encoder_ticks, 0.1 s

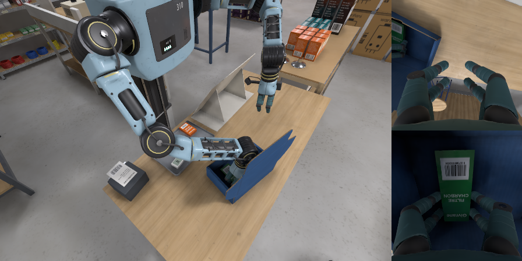R joints 33 13 -64 62 38 -71 -24, 441 -90 825, 0 0 -100, 35 94 0, 48, tips 18 -33 131, 19 31 131, -19 31 131, -19 -33 131. L joints 83 50 -108 114 69 -68 -14, 424 177 1028, 10 0 -99, -10 99 -1, 28, tips 19 22 131, 19 -22 131, -19 -22 131, -19 22 131. Torso joints 902. Base. Camera 522 -482 1566, -39 54 -74, 84 53 -6
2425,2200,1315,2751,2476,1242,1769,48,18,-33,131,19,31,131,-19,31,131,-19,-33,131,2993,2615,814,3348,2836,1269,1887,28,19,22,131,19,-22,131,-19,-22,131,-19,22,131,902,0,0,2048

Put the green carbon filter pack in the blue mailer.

2422,2191,1312,2726,2473,1262,1763,53,18,-37,131,19,34,131,-19,35,131,-19,-37,131,2992,2615,814,3348,2836,1270,1886,28,19,21,130,19,-21,131,-19,-21,131,-19,22,132,902,0,0,2048
